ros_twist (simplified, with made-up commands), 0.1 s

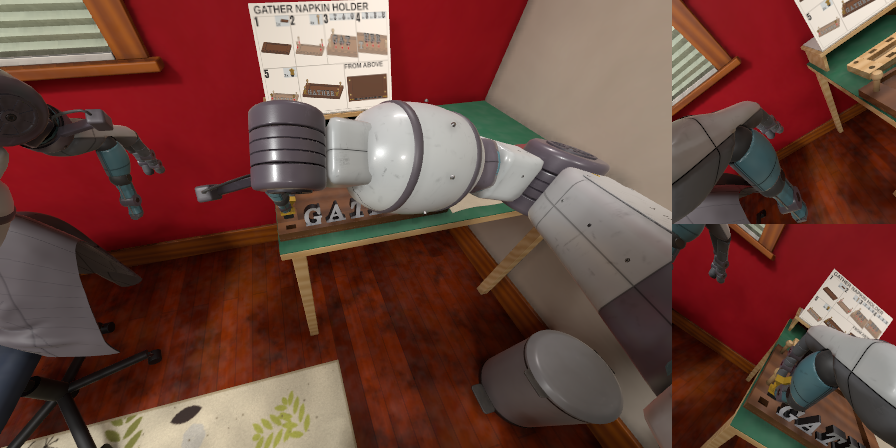R 645 2 117, 18 -2 -98, 98 6 18, 10, tips 22 42 153, 30 73 154, 6 72 154. L 730 279 135, 0 0 -100, -100 0 0, 119, tips 22 14 152, 30 -130 154, 6 -130 154. Base. Camera 257 -18 458, 65 -15 -75, -23 -97 0

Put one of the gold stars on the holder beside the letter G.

right_twist: {linear: {x: -0.001, y: 0.002, z: -0.063}, angular: {x: 0.00, y: 0.00, z: 0.00}}
right_gripper: {position: 0.000}
right_thumb: {thumb_x: 0.000, thumb_y: 0.000, thumb_z: 0.000}
right_index: {index_x: 0.000, index_y: 0.000, index_z: 0.000}
right_middle: {middle_x: 0.000, middle_y: 0.000, middle_z: 0.000}
left_twist: {linear: {x: 0.000, y: 0.000, z: 0.000}, angular: {x: 0.00, y: 0.00, z: 0.00}}
left_gripper: {position: 0.119}
left_thumb: {thumb_x: 0.000, thumb_y: 0.000, thumb_z: 0.000}
left_index: {index_x: 0.000, index_y: 0.000, index_z: 0.000}
left_middle: {middle_x: 0.000, middle_y: 0.000, middle_z: 0.000}
cmd_vel: {linear: {x: 0.000, y: 0.000}, angular: {z: 0.00}}
